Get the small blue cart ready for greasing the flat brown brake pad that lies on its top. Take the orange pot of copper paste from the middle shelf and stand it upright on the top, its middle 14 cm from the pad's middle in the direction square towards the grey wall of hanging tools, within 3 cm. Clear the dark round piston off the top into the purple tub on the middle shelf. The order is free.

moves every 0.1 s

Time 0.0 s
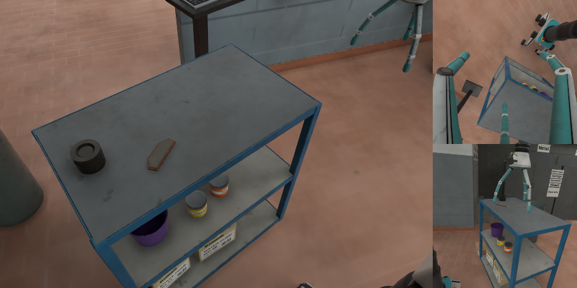C548 R624621450500600500421500438175t500404700i583548700m417548700e693537393

R500499498
B500502502
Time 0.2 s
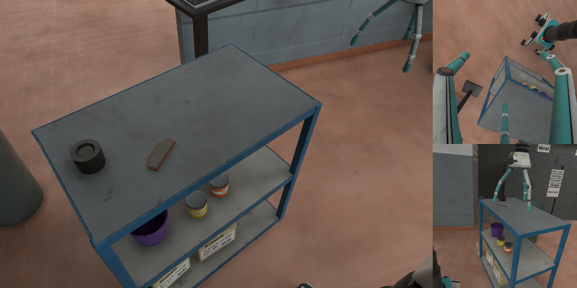C548 R625622450500600500421500438175t500404700i583548700m417548700e693537393

B501509506
B503518512
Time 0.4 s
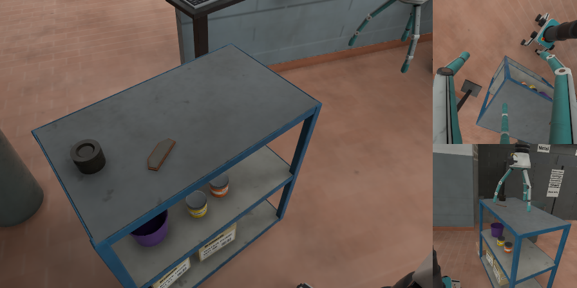C548 R623622450500600499422499438175t500404700i583548700m417548700e691537393

B504527518
B505536524
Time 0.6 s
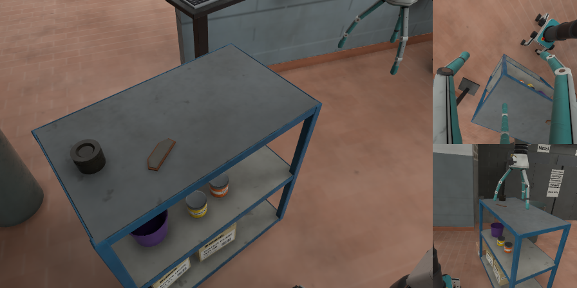C548 R615622448500600499423499436175t500404700i583548700m417548700e683537393

B505544529
B506550534
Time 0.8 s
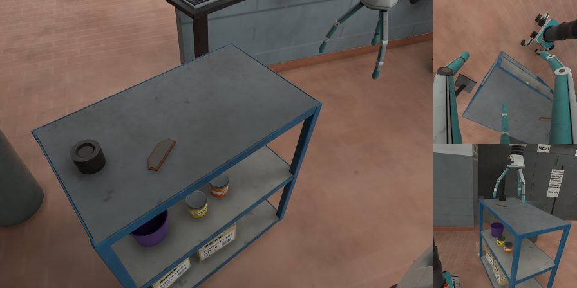C548 R595622441500600499427500432175t500404700i583548700m417548700e671536391

B507555539
B507560543
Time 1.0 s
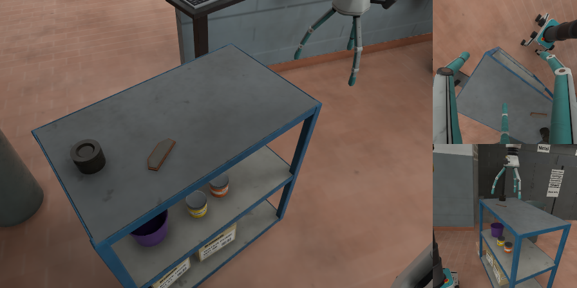C548 R575621433500600500431500427175t500404700i583548700m417548700e655536388

B507565545
B507568547
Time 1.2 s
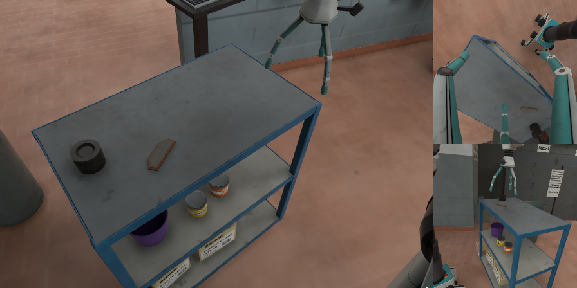C548 R554622423500600499436500423175t500404700i583548700m417548700e637536384

B508570548
B508571549
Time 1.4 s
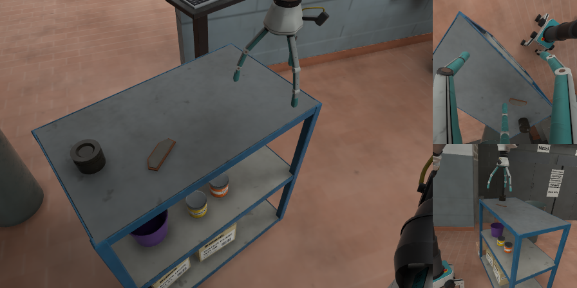C548 R537622414500600500441500420175t500404700i583548700m417548700e618537377

B508570549
B507568548
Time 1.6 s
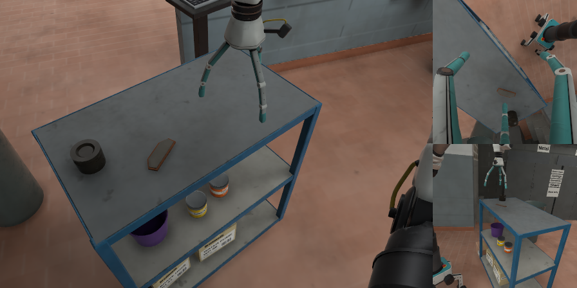C548 R510621397501600500448500414175t500404700i583548700m417548700e599537370

B507565545
B507562543
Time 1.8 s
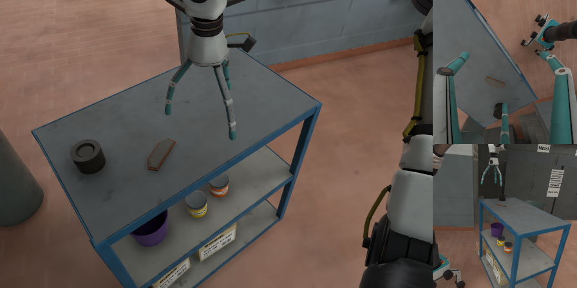C548 R492621382501600500454500411175t500404700i583548700m417548700e582537362

B507557539
B506551535
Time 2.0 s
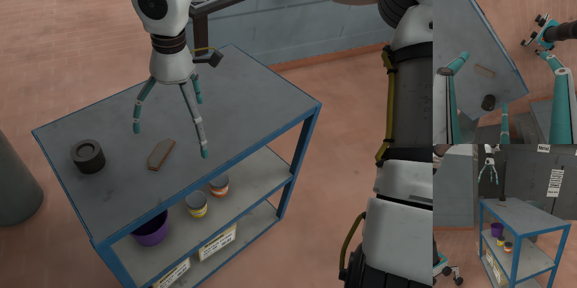C548 R480621372501600500458500409175t500404700i583548700m417548700e568537354

B505543530
B504536525
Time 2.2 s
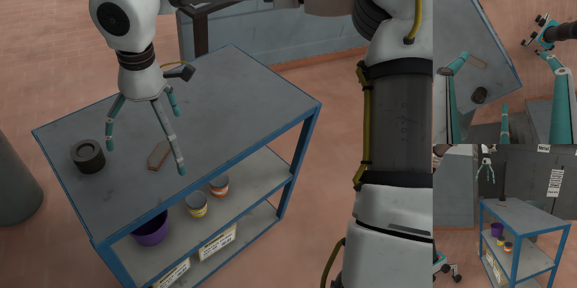C548 R466621359501600500463500407175t500404700i583548700m417548700e557538347

B504528520
B503519514
